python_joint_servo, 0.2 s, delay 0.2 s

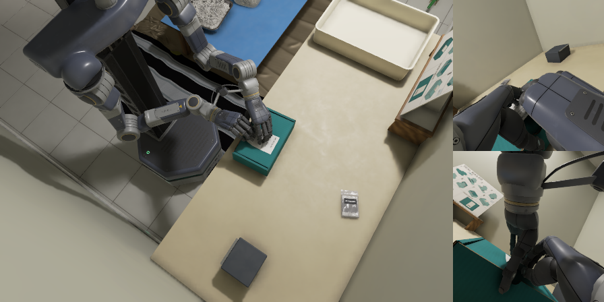R joints -15 4 -30 95 -81 -43 79, 527 4 95, 82 3 -57, 57 2 82, 2, tips 15 38 125, 21 54 125, 4 55 124, -13 53 122, -28 53 109. L joints 4 22 -17 99 27 -69 -3, 534 17 76, 13 -33 -94, -88 39 -26, 86, tips 15 4 124, 21 -98 125, 5 -98 125, -12 -98 122, -28 -97 106. Torso joints 533. Base. Camera 795 -418 1194, -26 26 -93, 83 56 -7
right.servo_j([-0.255, 0.074, -0.528, 1.662, -1.422, -0.753, 1.370])
right.gripper.move(0.002)
right.move_thumb(0.015, 0.038, 0.125)
right.move_index(0.021, 0.054, 0.125)
right.move_middle(0.004, 0.055, 0.124)
right.move_ring(-0.013, 0.053, 0.122)
right.move_little(-0.028, 0.053, 0.109)
left.servo_j([0.067, 0.385, -0.297, 1.726, 0.469, -1.211, -0.056])
left.gripper.move(0.086)
left.move_thumb(0.015, 0.004, 0.124)
left.move_index(0.021, -0.098, 0.125)
left.move_middle(0.005, -0.098, 0.125)
left.move_ring(-0.012, -0.098, 0.122)
left.move_little(-0.028, -0.097, 0.106)
torso.move(0.533)
base.move(0.000, 0.000, 0.000)

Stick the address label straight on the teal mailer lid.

right.servo_j([-0.260, 0.040, -0.534, 1.708, -1.425, -0.764, 1.350])
right.gripper.move(0.019)
right.move_thumb(0.015, 0.028, 0.124)
right.move_index(0.021, 0.062, 0.125)
right.move_middle(0.004, 0.062, 0.125)
right.move_ring(-0.012, 0.063, 0.122)
right.move_little(-0.028, 0.064, 0.109)
left.servo_j([0.064, 0.398, -0.298, 1.690, 0.473, -1.240, -0.048])
left.move_thumb(0.015, 0.003, 0.125)
left.move_index(0.021, -0.097, 0.126)
left.move_middle(0.002, -0.097, 0.127)
left.move_ring(-0.013, -0.097, 0.122)
left.move_little(-0.028, -0.098, 0.106)
